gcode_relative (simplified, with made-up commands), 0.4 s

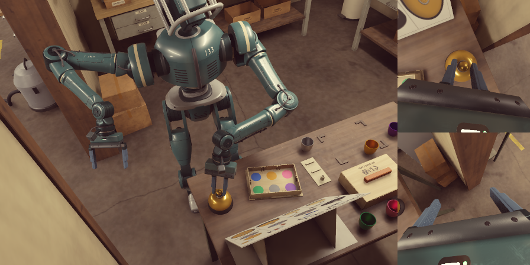R 381 -406 206, 56 -16 -81, -26 -97 1, 110. L 532 -29 87, 43 -24 -87, -47 -88 1, 30. Base. Camera 1180 -122 1145, -67 6 -74, 21 97 -11

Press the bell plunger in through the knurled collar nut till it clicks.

T2 G91 G1 X-0.2 Y-0.1 Z5.1 A0.0 B0.0 C0.0 S37.5
